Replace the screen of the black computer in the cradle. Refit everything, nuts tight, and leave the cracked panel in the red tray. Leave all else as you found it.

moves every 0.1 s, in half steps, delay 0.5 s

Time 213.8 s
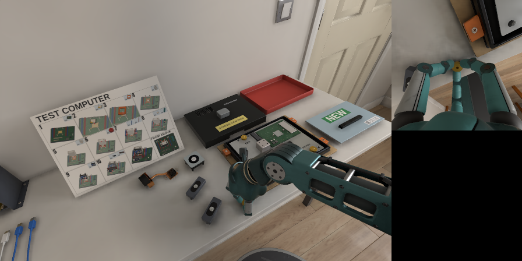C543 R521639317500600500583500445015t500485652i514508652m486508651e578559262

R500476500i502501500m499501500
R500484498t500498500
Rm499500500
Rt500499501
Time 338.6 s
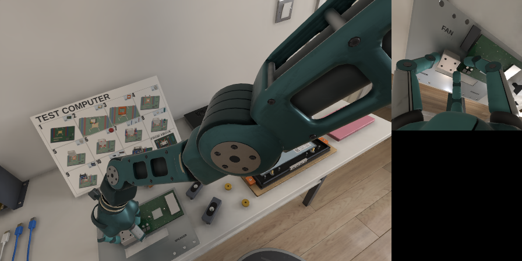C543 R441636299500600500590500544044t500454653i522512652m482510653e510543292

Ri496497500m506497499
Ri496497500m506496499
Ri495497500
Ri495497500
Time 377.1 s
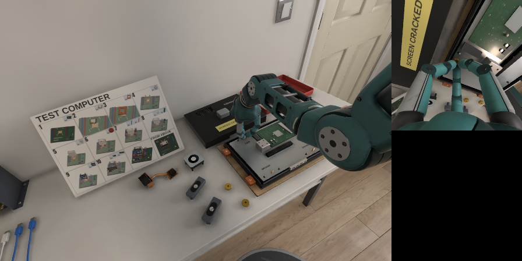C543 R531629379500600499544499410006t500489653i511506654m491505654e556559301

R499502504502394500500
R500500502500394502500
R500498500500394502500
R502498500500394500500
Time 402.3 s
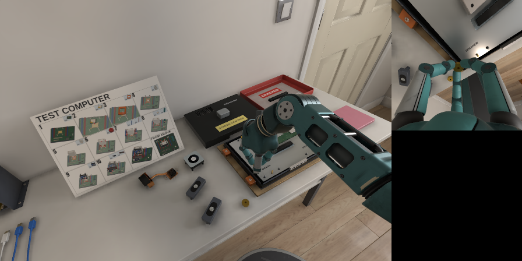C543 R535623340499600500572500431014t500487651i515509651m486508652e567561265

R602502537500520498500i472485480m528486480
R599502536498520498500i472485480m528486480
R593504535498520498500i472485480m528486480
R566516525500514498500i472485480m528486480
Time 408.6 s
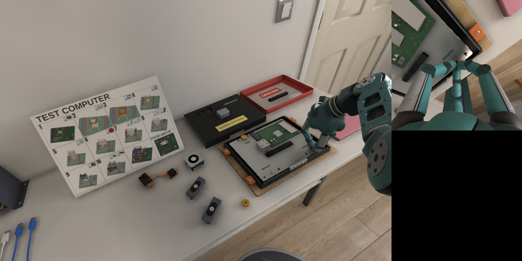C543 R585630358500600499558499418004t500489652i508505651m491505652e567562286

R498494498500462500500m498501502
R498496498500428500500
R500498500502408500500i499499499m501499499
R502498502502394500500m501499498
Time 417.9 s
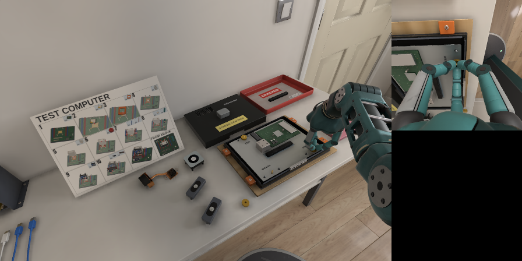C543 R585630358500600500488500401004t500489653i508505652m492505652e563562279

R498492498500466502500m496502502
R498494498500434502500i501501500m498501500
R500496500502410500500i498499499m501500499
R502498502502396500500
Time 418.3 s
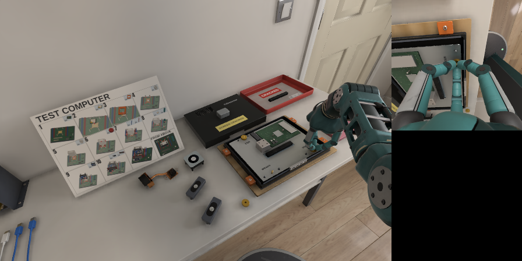C543 R585630358500600500486500401003t500489653i508505652m492505652e563562279

R501498504502388500500i498499499
R501500504502386500500m501499499
R502500502500384500500
R502500500500384500500
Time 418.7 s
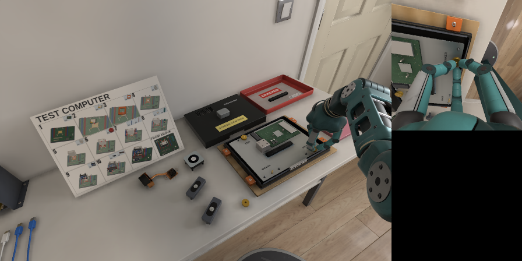C543 R585629358500600499510499401008t500489653i512507654m489507654e564562279

R500500500500384500500
R500500500500384500500
R500504500498406500500
R500516500498450502500
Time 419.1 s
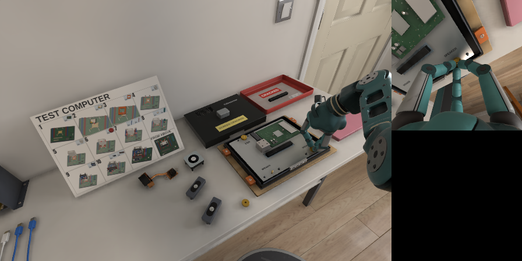C543 R585628358500600500583500445006t500489653i510506653m490506653e568561288

R500522500498506502500
R500516498500564500500
R500514498500602498500
R498514498498616500500
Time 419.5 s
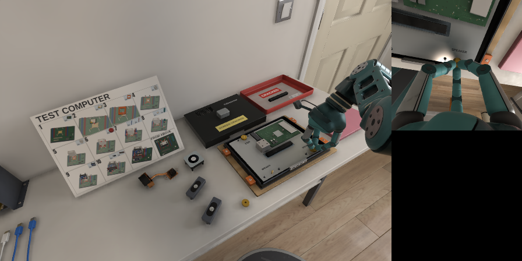C543 R585628358500600501599499515005t500489653i510506653m491505652e574558302

R498514498498620502500m499500502
R499514496500620502500i502501502
R499514496500618502500
R497514497500618500500i503502502
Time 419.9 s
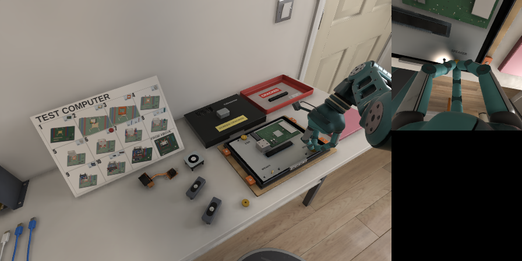C543 R585630358500600501600500509004t500489653i508505652m491505651e575557303

R497514497500614500500
R497514495502602500500m498501502
R497514497502590500500
R497506497502564500500i504502502
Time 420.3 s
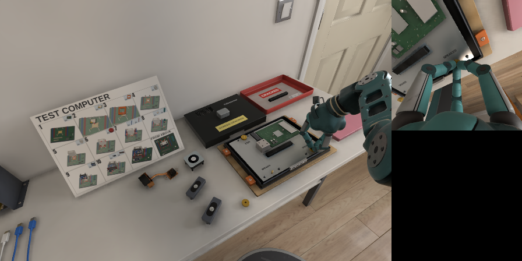C543 R585630358501600500580499440004t500489653i508505652m491505652e569561290

R498494500m497502502
R498490500500484502500
R498492500500442500500i501501501m498501501
R500496500502416500500i499499500m500500499
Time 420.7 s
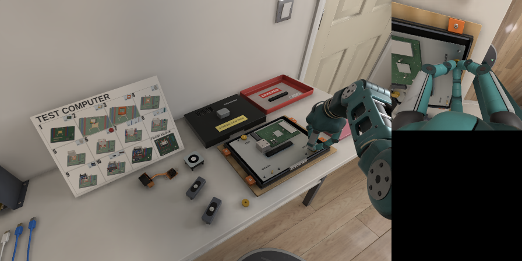C543 R585630358500600500507500400003t500489653i508505652m492505652e564562281

R502498500502400500500i498499499m501499499
R502498502502390500500
R501500504500386500500
R502500502500384500500
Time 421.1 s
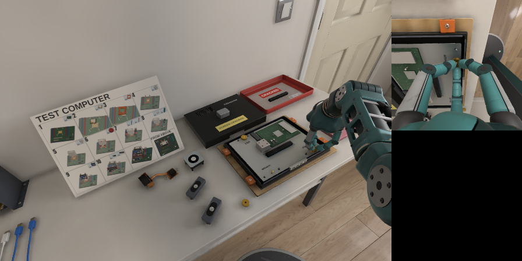C543 R585629358500600499498499400008t500489653i512507653m490506653e563562278

R502500502500384500500
R500500500500386502500
R500500500500386500500
R500502500498396500500
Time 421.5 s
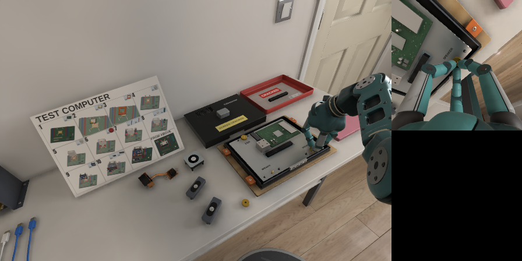C543 R585628358500600500566500425006t500489653i510506653m490506653e566562285

R500512500498436500500
R500522500498486502500
R500518500500546500500
R500514498500592500500
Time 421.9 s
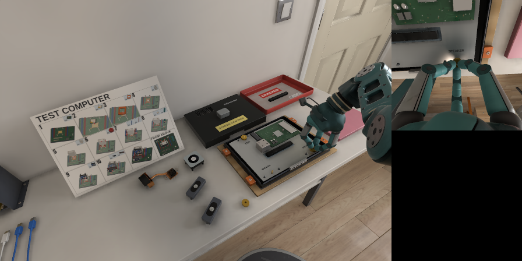C543 R585628358500600501600500498006t500489653i510506653m490506653e573559298

R500514498500614500500
R498514498498620502500
R498514498500620502500
R498514498500618500500i501501502m499500502
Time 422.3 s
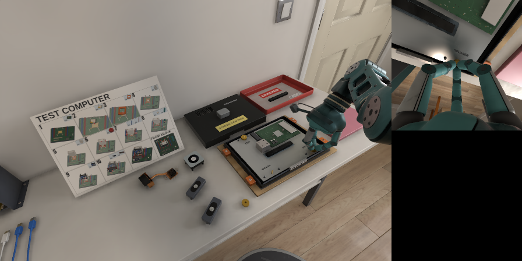C543 R585630358500600500595500531005t500489653i509505652m491505652e575556306

R498514498500618500500
R497514497500616500500i502501502
R497514495502606502500
R497516495502594502500
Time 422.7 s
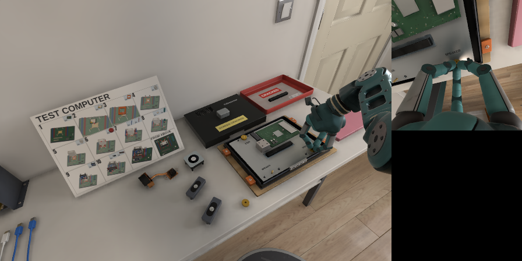C543 R585630358500600500589500454004t500489653i509505651m491505652e572560295

R497514497500572500500
R496514499500540500500i503502502m498501502
hold
hold
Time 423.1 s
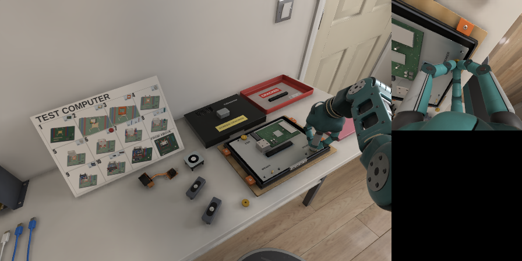C543 R585630358501600499536499407004t500489653i508505652m491505652e565562283

hold
R498502500m497502502
R498492500500496500500
R498490498500466500500i503502502
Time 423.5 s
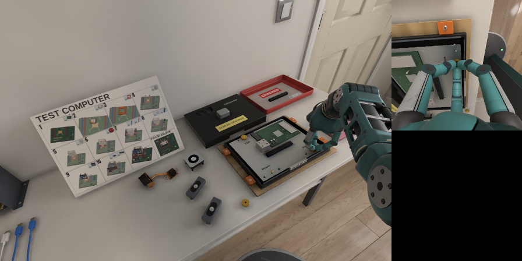C543 R585630358500600500487500401004t500489653i509505652m492505652e563562279

R498494498502432502500i501500500m499500500
R500496500502410502500i499499499m501499499
R502498502502396500500
R503498505502388498500
R501500504500386500500i499499499
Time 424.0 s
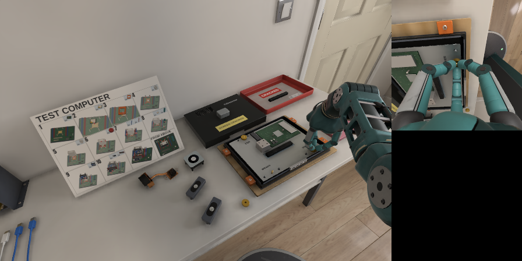C543 R585629358500600499487499401006t500489653i510506653m490506653e563562278

R502500502500384500500
R502500500500384500500
R500500500500384500500
R500500500498386500500
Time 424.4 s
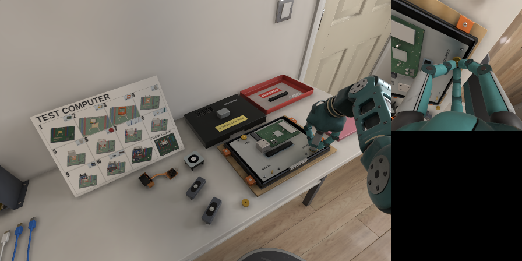C543 R585628357500600500545500411007t500489653i510506653m490506653e565562283

R500506500498406502500
R500516500498450502500
R500520500500506500500
R500516500500562500500
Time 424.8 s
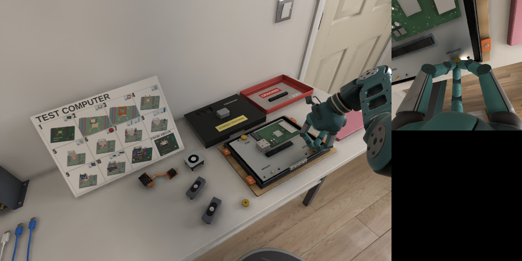C543 R585628358500600501596500474006t500489653i510505652m490506653e572560295

R498514500500600500500
R498514500500616500500i501500501
R498514500500620500500
R498514500500618502500
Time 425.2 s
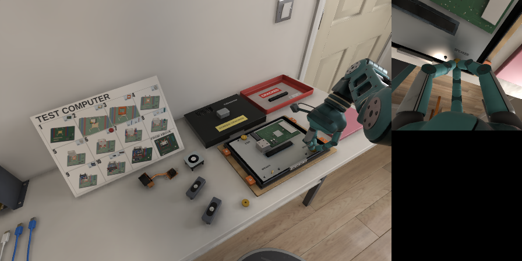C543 R585630358500600500593500536005t500489653i509505652m491505652e575556306

R498514500502618502500i501501502
R498514500502620500500
R498514498500614500500i502501502m499500502
R498514498500600500500
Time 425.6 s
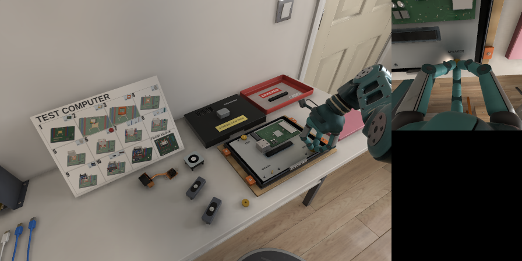C543 R585630358501600500598499478004t500489653i509505652m491505652e573559297

R498514498500590500500
R498506500502564500500
R498492500i503502502
R500490498502484500500
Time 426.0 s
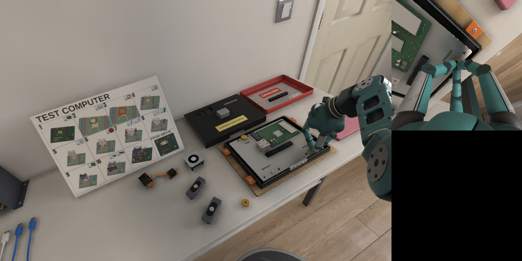C543 R585630358500600500549500413004t500489653i508505652m491505652e566562284

R500492500500442500500i501501500
R500496500500416500500i499499499m500500499
R500498502502400500500
R502500502502390500500
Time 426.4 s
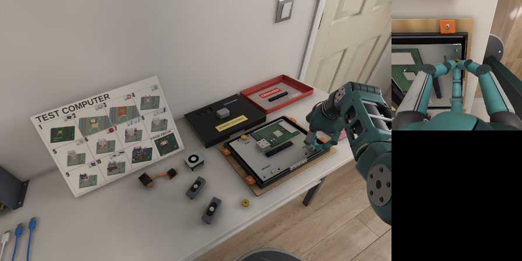C543 R585630358500600499490499401004t500489653i508505652m492505652e563562279

R502500502502386500500
R502500502500386500500
R502500502500384500500
R502498502500384500500
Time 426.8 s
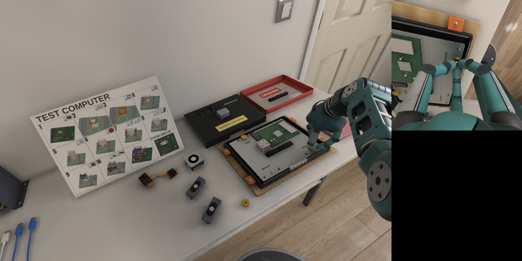C543 R585628358500600499522499402006t500489653i510506653m490506653e564562280

R500498500500386500500
R500502500498396500500
R498514500498436502500
R498522500498486502500
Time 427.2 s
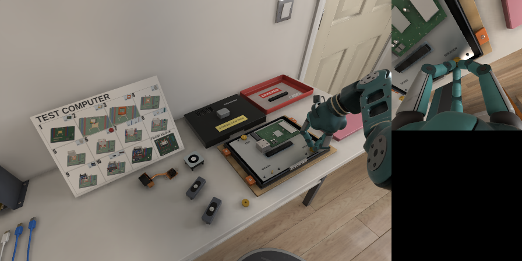C543 R585629358500600500586500448005t500489653i510506653m491505652e570561291

R500518500500548500500
R500514498500592498500
R500514498500614500500
R500514498498618502500
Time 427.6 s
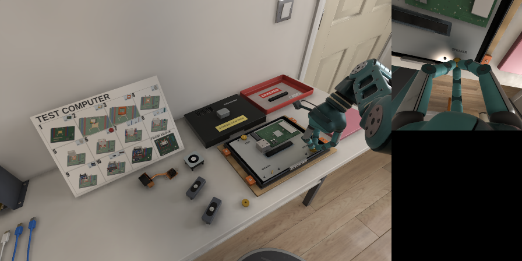C543 R585628358500600501596499526005t500489653i510506653m491505652e575557303

R500514498500618502500
R499514496500618502500i502501502m499500502
R499514496500620500500
R497514495500616500500
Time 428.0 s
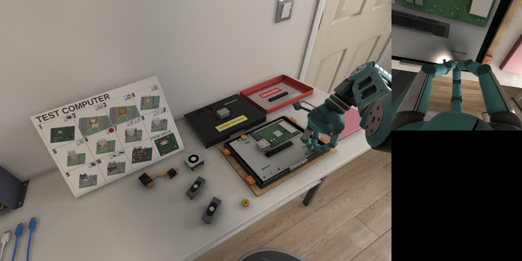C543 R585630358501600501600499505004t500489653i508505652m491505652e574558301

R497514495500606500500i503502502
R497514495500594502500
R498514498502572502500m498501502
R497514497502540500500
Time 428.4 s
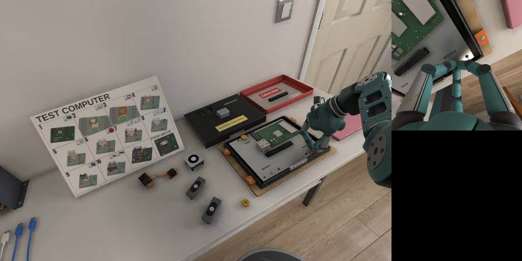C543 R585630358500600500578500437004t500489653i508505651m491505651e568561288

Rm497502503
Ri504502503
hold
R498508500m496502503
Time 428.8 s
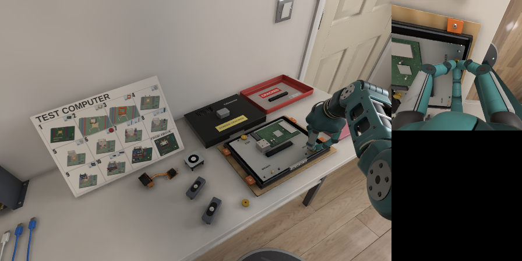C543 R585630358500600499504499400003t500489653i508505652m492505652e564562280

R498496498
R498490498500486502500i505503502m495503502
R498492498500452502500i503502501
R500494500502424500500i499499499m501500499
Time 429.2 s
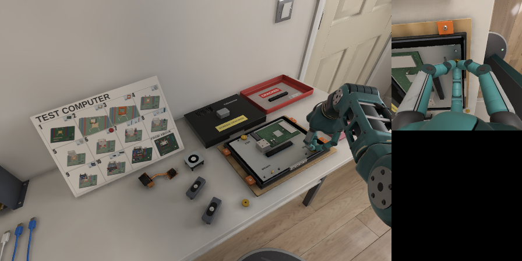C543 R585630358500600500487500401003t500489653i508505652m492504652e563562279

R502498500502404500500i497498498m502499498
R502500502502392500500
R501500504502386500500
R501500504500384500500m501500500
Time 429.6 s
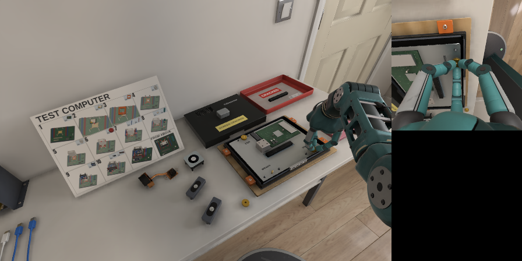C543 R585629358500600499490499400008t500489653i511507654m489506654e563562278

R502498502500384500500
R500498500500386500500
R500500500500386500500
R500502500498388500500
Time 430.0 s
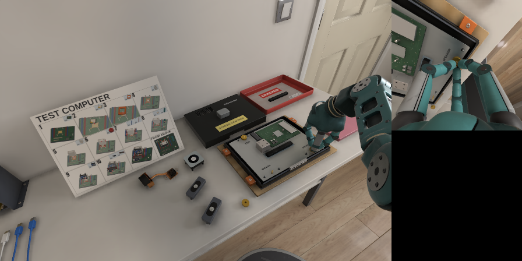C543 R585629357500600500552500415006t500489653i510506653m490506653e566562284

R500510500498422500500
R500522500
R500520500500530500500
R500514500500582500500
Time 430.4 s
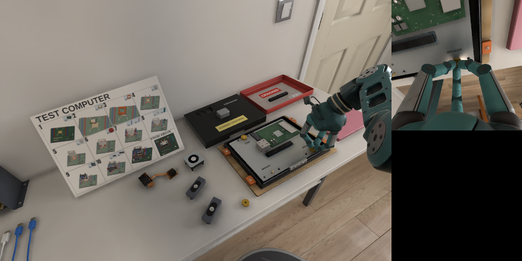C543 R585628358500600501598500481005t500489653i510506652m491505653e572560296

R500514498500610502500
R500514498500618502500i501501501
R498514498500620500500
R498514498500620500500i502501502m498501502
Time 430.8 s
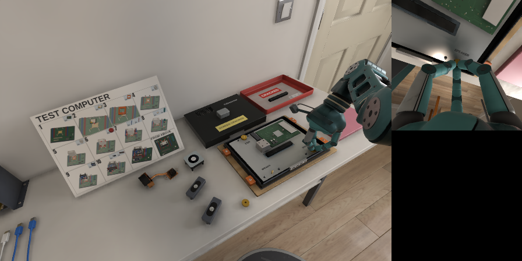C543 R585630358500600500593500536005t500489653i509505652m491505652e575556306

R498514498500618502500
R498514498500618502500
R498514498500608500500
R497514497500596500500i503502503m497501503
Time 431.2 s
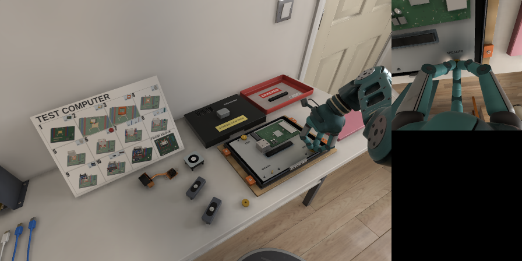C543 R585630358500600500598500480004t500489653i508505651m492505651e572560296

R497510497502582500500
R498500498502550500500i504502503
R498490498502512500500m496502502
R498490498500466502500m496502502
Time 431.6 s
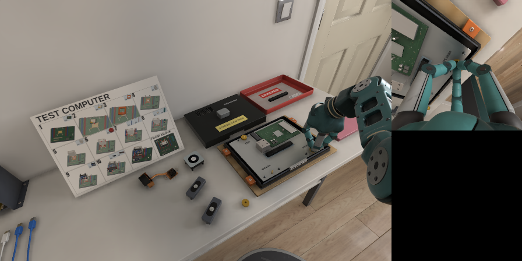C543 R585630358500600500550500414003t500489653i508505651m492505651e566562284

R498494500500430500500i500500499m499500500
R500496502502408500500m501499499
R502498502502396500500i498499498
R503498505502388500500
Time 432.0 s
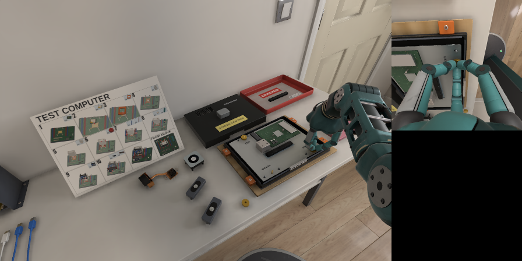C543 R585630358500600500488500401003t500489653i508505653m492505653e563562279

R501500504500384500500
R502500502500384500500
R500500500500384500500
R500500500500386500500
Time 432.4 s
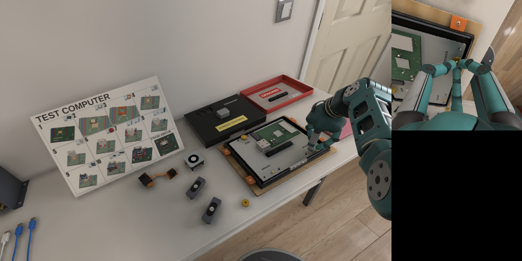C543 R585629357500600499529499404007t500489653i510506653m489506654e564562281

R500500500498386500500
R500506500498410500500
R500518500498454502500
R500522500500512502500
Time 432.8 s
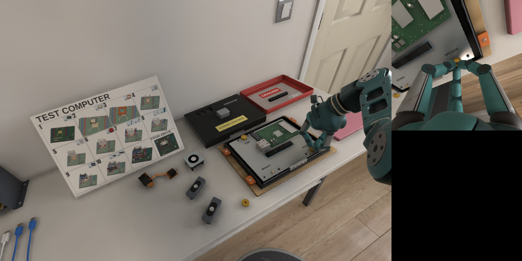C543 R585628358500600500590500456006t500489653i509505652m490506653e570561292

R500516500500568500500
R500514500500604500500m500500501
R498514500500616500500i501501501
R498514500500618500500
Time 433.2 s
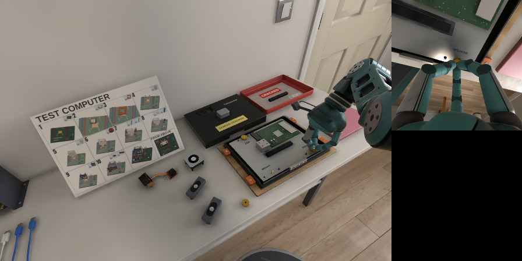C543 R585629358500600501595500531006t500489653i509505652m490506653e575557304

R498514500500618500500i502501502
R498514500502618502500m499501502
R498514500502620500500
R498514500500612500500
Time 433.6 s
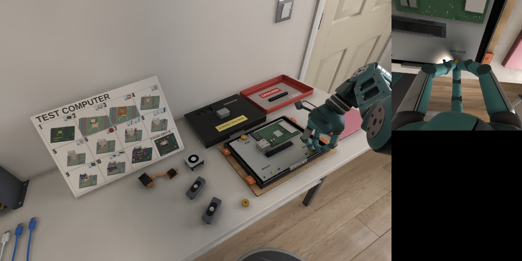C543 R585630358500600500600500496004t500489653i508505651m491505651e574558300

R498514498500600500500i503502502
R498514498502590500500m498501502
R498514500502560500500
R498514500502526500500i504502503
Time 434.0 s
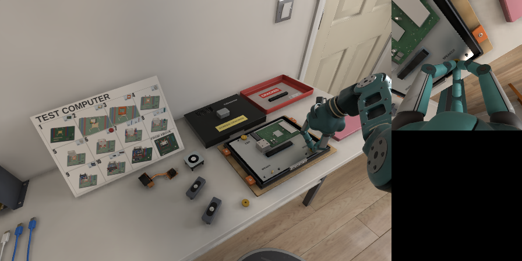C543 R585630358500600500565500424004t500489653i508505652m491505652e567561287

hold
Rm497502503
Rt500498500i506503503m496502503
R498504500t500493500i512507503m490506503
